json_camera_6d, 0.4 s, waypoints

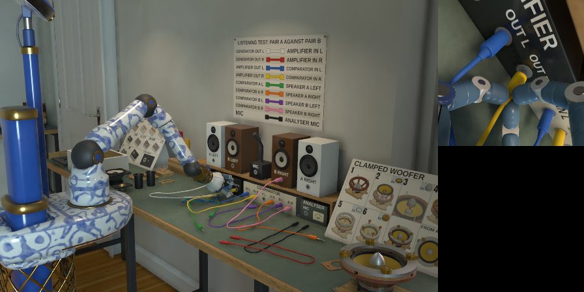R 51 203 2066, 65 43 63, 76 -31 -57, 6, tips 0 -11 132, 9 5 132, -11 5 132. Base. Camera 642, 0 -98 -20
{"arm": {"position": [0.051, 0.203, 2.066], "rotation": [0.055, -0.847, 0.528, 0.758, -0.309, -0.574], "gripper": 0.006, "thumb": [0.000, -0.011, 0.132], "index": [0.009, 0.005, 0.132], "middle": [-0.011, 0.005, 0.132]}, "base": [0.000, 0.000, 0.000]}

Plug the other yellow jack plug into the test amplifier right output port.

{"arm": {"position": [0.065, 0.200, 2.079], "rotation": [0.054, -0.849, 0.526, 0.757, -0.309, -0.576], "gripper": 0.000, "thumb": [0.000, -0.006, 0.130], "index": [0.005, 0.002, 0.129], "middle": [-0.004, 0.002, 0.129]}, "base": [0.000, 0.000, 0.000]}
